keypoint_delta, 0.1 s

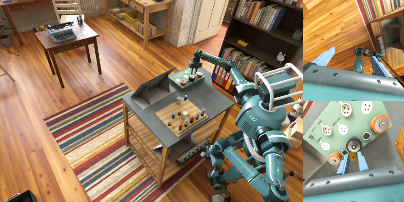R 460 1128 1540, -1 100 -2, 98 1 20, 25. L 411 1074 571, 0 100 0, 1 0 100, 110. Base. Camera 1282, 4 70 71, 100 -5 0

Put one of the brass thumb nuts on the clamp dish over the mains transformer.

R502511513507500499496500502 L500500500500501499500500499 B500500500
